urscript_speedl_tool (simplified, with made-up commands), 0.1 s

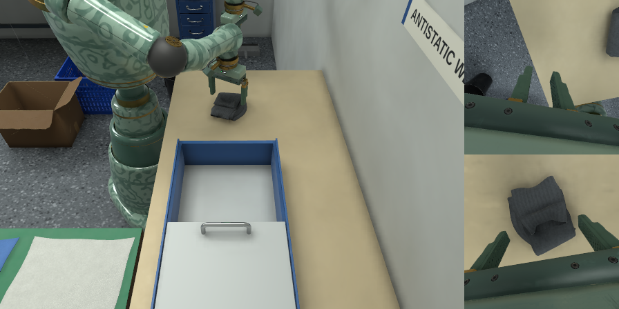R -18 712 975, 0 100 0, -87 0 49, 109. L 4 636 1196, 0 100 1, -50 0 -87, 30. Base. Camera 774, 0 72 70, 100 1 0

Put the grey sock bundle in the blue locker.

right: speedl(in_tool([-0.009, -0.003, 0.119, 0.00, 0.00, 0.00]), a=5)
right: rq_move(2)
left: speedl(in_tool([0.000, 0.000, 0.000, 0.00, 0.00, 0.00]), a=5)
left: rq_move(186)
set_base([0.000, 0.000, 0.00])
